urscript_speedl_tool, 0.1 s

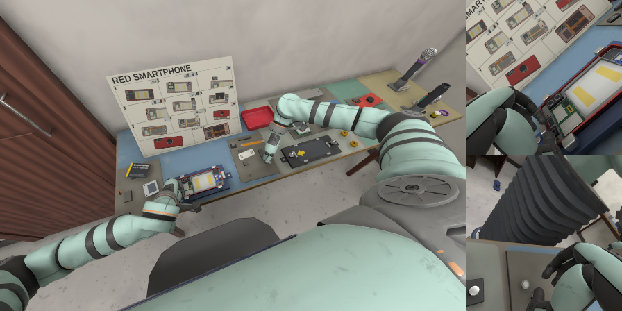R 150 557 338, 0 100 0, -51 0 -86, 8, tips 15 25 91, 15 54 92, 5 37 62. L -172 560 199, 5 99 12, 36 10 -93, 6, tips 15 -26 90, 15 -53 92, 6 -36 61. Base. Head -20 54. Camera 585, 2 85 53, 100 -2 0

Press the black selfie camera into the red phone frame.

speedl(in_tool([0.000, 0.000, 0.000, 0.00, 0.00, 0.00]), a=5) # right
rq_move(230) # right
set_thumb([0.000, 0.000, 0.000]) # right
set_index([0.000, 0.000, 0.000]) # right
set_middle([0.000, 0.000, 0.000]) # right
speedl(in_tool([0.003, 0.001, 0.002, 0.00, 0.00, 0.00]), a=5) # left
rq_move(236) # left
set_thumb([0.000, 0.000, 0.000]) # left
set_index([0.000, 0.000, 0.000]) # left
set_middle([0.000, 0.000, 0.000]) # left
set_base([0.000, 0.000, 0.00])
set_head([0.00, 0.00])
